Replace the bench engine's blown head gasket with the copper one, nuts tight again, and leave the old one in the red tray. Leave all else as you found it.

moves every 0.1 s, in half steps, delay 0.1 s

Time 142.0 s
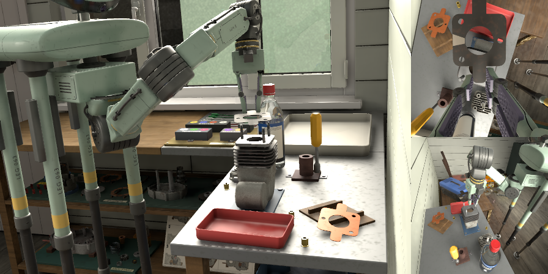C515 R524569571500598478400501503022e474536514

R437524394500452502500e369528435
R440534398500450502500e345512451
R443546406502446502500e347522465
R448562413502442502500e358546471
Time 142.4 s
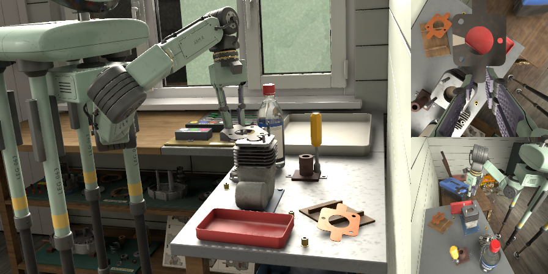C515 R510575547508598480406500465022e439543498

R454578422502440502500e370554482
R462588435500440502500e384550494
R470594452500442502500e412560495
R478598465500446502500e438578491
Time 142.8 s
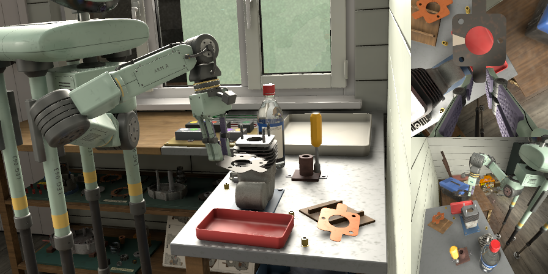C515 R502589533513598486426501433022e419552496

R486592478500454502500e462582490
R492578489500464502500e479570493
R495568495500470502500e483554497
R498552498500478500500
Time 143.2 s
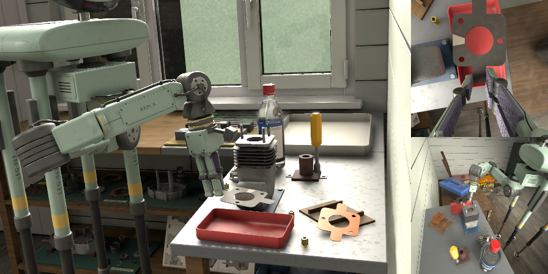C515 R498608527516598492453500412022e410568494

R500532500
R500516500
R500504500
hold
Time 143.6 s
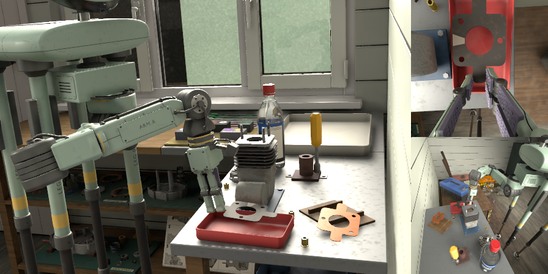C515 R498616527516598494462500408022e408574494

hold
R500524498
R499548496
R499556496
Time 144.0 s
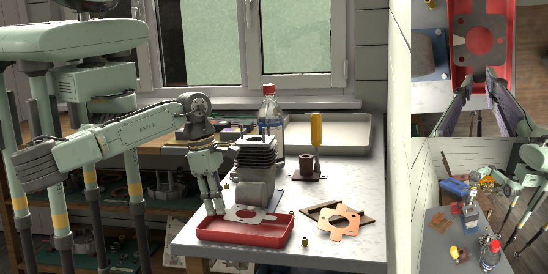C515 R498620527516599494462500408022e408575494

R500544498
R500526500
hold
hold
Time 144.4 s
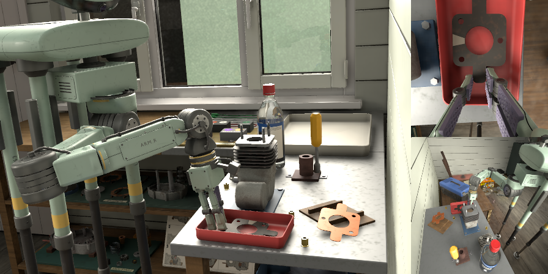C515 R498627526516598494462500408022e407581494

hold
R500498500500500500512
hold
R500500500
hold
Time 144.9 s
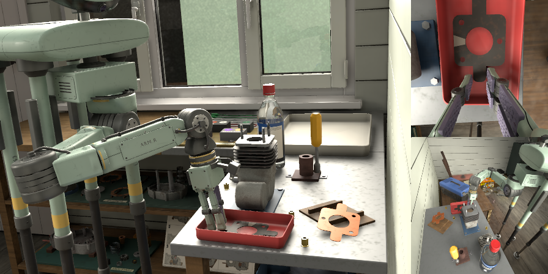C515 R498627526516598494462500408029e407581494

hold
hold
R500492500
R500480500
R500466500e502476500
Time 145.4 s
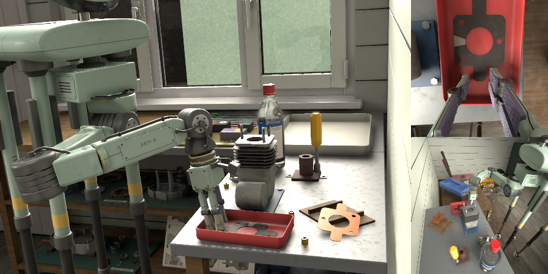C515 R498627526516598494462500408034e407580494

R500456500e502470500
R510448498503520504500e521458495
R526440500509556509500e553442490
R556438506514582512500e593424490
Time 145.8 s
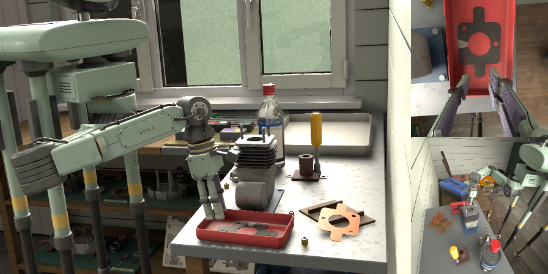C515 R499618526515599494457501410034e408575493

R589446511512588514500e627418494
R613460511508580513500e642430504
R627470513506572511500e648444515
R625482513504562510500e639462525
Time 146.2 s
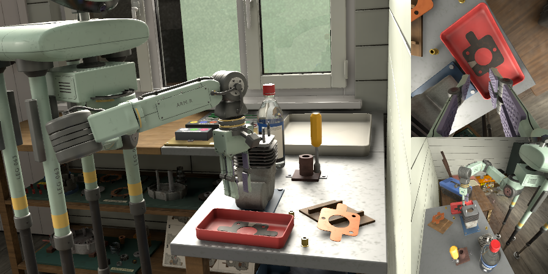C515 R515607528502600497414500449034e433559493

R627486513501554508500e635474534
R627492513499548506500e630486541
R629498512499544506500e627492551
R627500511499542506500e625498560
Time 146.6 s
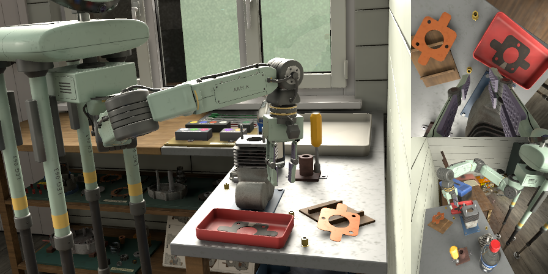C515 R542603531494600499401494487034e462553500

R619504510497538507500e613506565
R601510509495538507500e599512566
R576520504495544507500e578514557
R547524501495536505500
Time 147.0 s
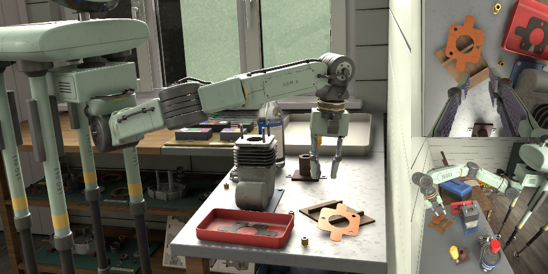C515 R567604534487599501402487517034e487553514

R522522499496520503500
R504514497
R499508496500500498500
hold
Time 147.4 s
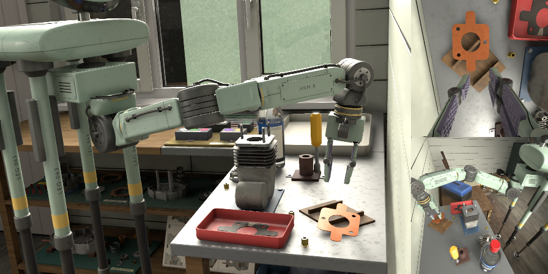C515 R573607535484599501407485534034e494555520

hold
hold
R508520499
R514542498
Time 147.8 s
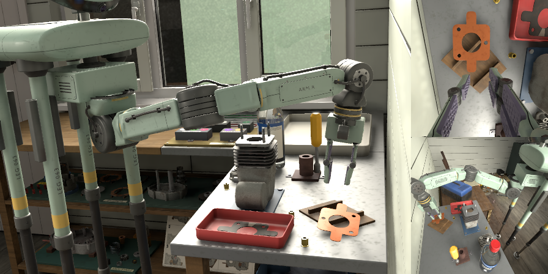C515 R573608535485599501407486533034e493556519

R517562495
R513564494498500500500
R506554497e506522499
R498540500e501512496
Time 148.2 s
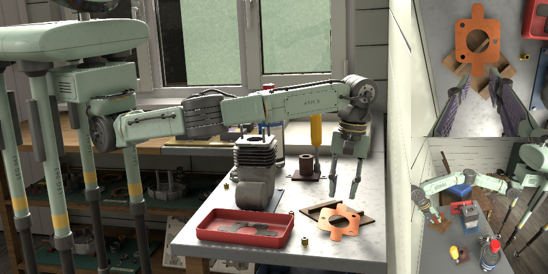C515 R576618534485599501407485533034e496562520

R496520501500500500500e499506496
R498508500e498502498
hold
hold
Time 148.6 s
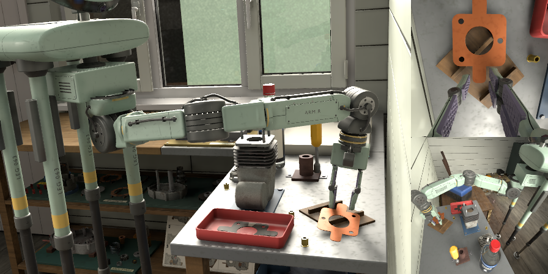C515 R576624534484599500407485533034e496564520

R500500500500500500479
hold
hold
hold
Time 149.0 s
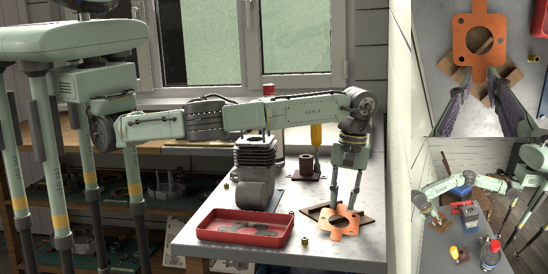C515 R576624534484599500407485533025e496564520

hold
hold
hold
hold
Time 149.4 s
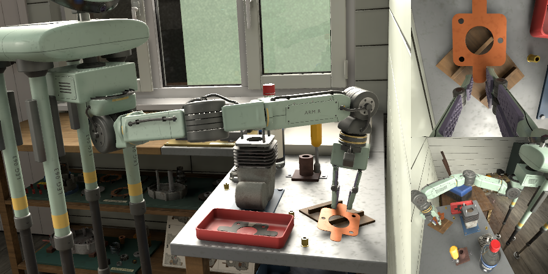C515 R576624534484599500407485533022e496564520

R500498500
R500490500
R500482500
R500472500
R500460500
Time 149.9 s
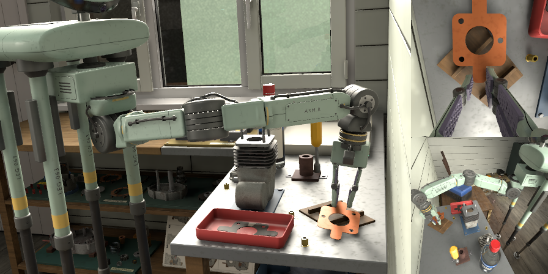C515 R576622534485599501407485533022e496563520

R498436500496500499500
R495414505491498497500e494450511
R488394514490498498500e490434516
R480382525490498498500e486430516
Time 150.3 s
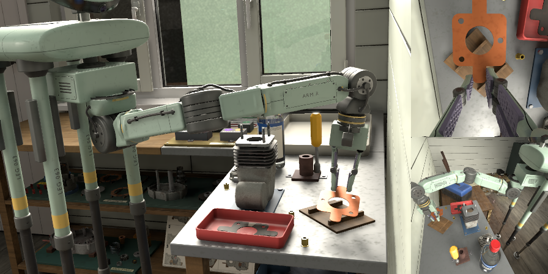C515 R575610534486599498407487533022e495557521

R468384539490498498500e480432513
R456390553490498498500e474432512
R446406569490500498500e467436511
R437424579490500498500e467442511
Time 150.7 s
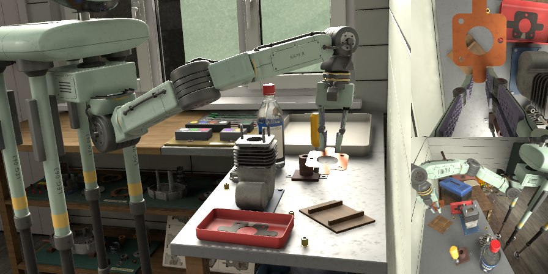C515 R569586542489599490406493533022e490542523

R429442588490498500500e469450509
R422456595490498500500e480474503
R421472601490500500500e491484505
R421484601492500499500e496484511
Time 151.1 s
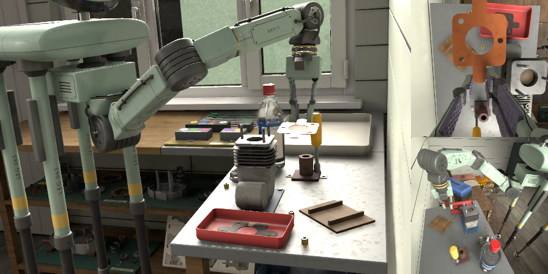C515 R554572559491598482405498532022e484532525

R422492597e507500507
R427500588498500500500e513508506
R444514571500500502500e513506506
R460522553e509500507
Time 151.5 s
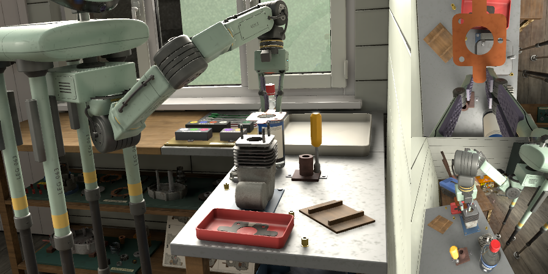C515 R538570579493597477405501532022e484531527

R478524530e506504501
R493520509
R500512500
hold
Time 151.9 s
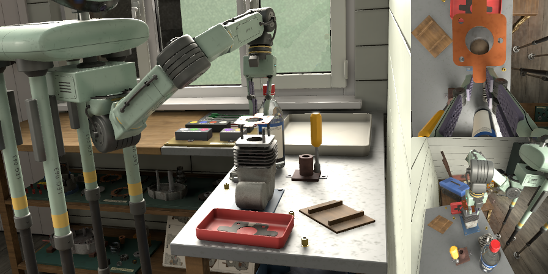C515 R532575586492597477405500532022e486531527

hold
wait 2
R500502502
R500506502
R500508500
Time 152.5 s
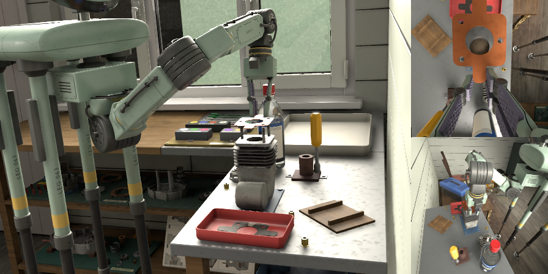C515 R532575586492597477405500532022e486532527

R500510500
R500512500
R500512500
R500510500
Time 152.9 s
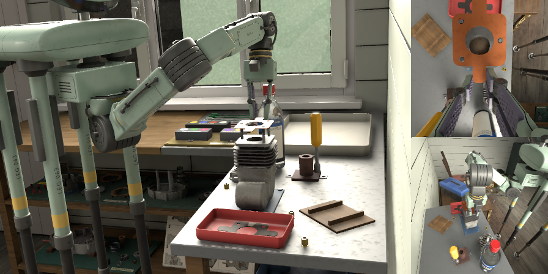C515 R532577586492597477405500532022e486533527

R500510500
R500512500
R500512500
R500512500
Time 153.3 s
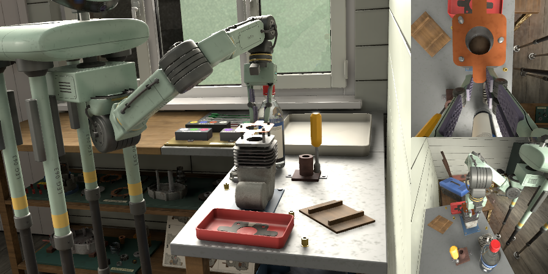C515 R532580586492597477405500532022e487534526

R500510500
R500510500
R500510500
R500512500
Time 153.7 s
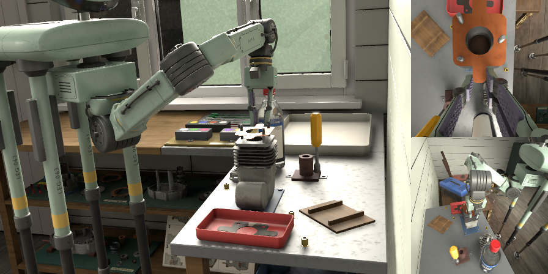C515 R532582586492597477405500532022e487535526

R500512500
R500510500e496498499
R500510500
R500510500
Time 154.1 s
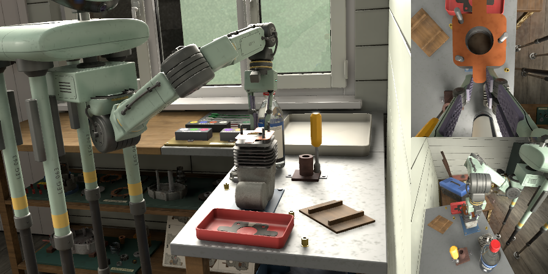C515 R532585586492597478405500532022e487535525

R500512500
R500512500
R500508500
hold
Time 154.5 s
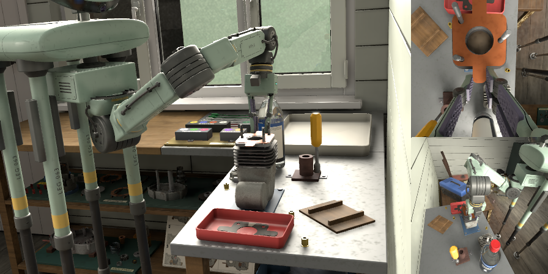C515 R532587586492597477405500532022e488536525

R500500500
hold
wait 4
R500500500500502500540
R500500500500502500540
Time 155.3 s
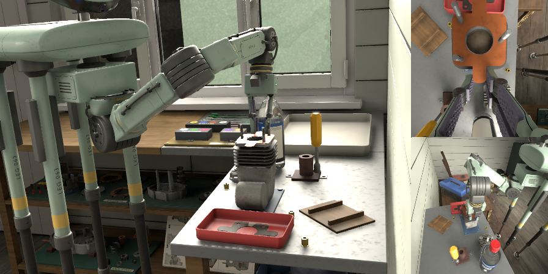C515 R532587586492597477405500532022e488536525

R500500500500500500540
R500500500500500500540
R500500500500500500540
R500500500500500500540
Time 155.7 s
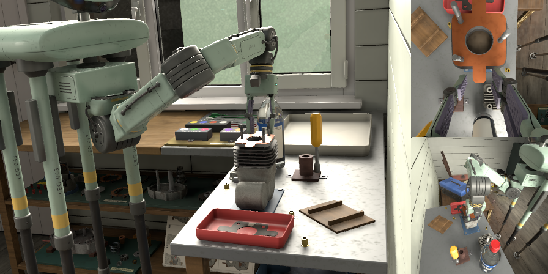C515 R532587586492597478406500533053e488536525

R500500500500500500540
R500500500500500500540
R500500500500500500540
R500500500500500500540
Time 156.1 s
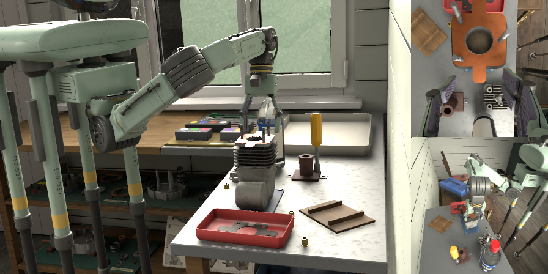C515 R532587586492597478405500533089e488536525

hold
hold
hold
hold
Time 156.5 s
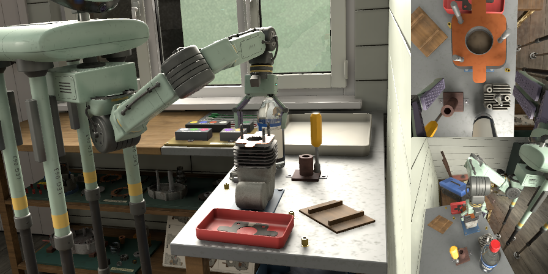C515 R532587586492597478405500533119e488536525

hold
R500498500
R500494502
R503482504
R503468508
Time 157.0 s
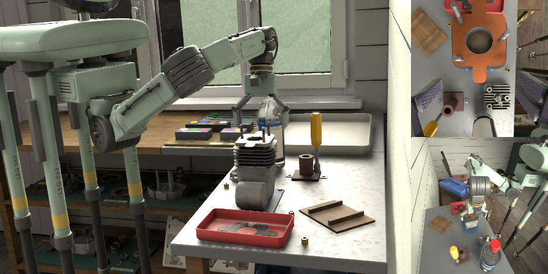C515 R532587586492597478406500533120e488536525

R504452512
R497450523500488498500
R484458543503462493500e502484516
R470478565502436490500e506492515
